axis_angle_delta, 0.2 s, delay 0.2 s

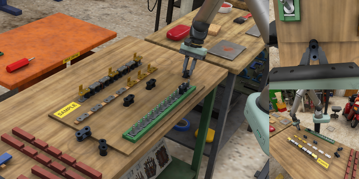R 318 -339 32, 16 19 -97, 83 -55 3, 21. Camera 727 1237 887, -10 -85 -52, -99 7 8

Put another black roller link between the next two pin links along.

position: 0.2 0.3 2.2; gripper: 0.0
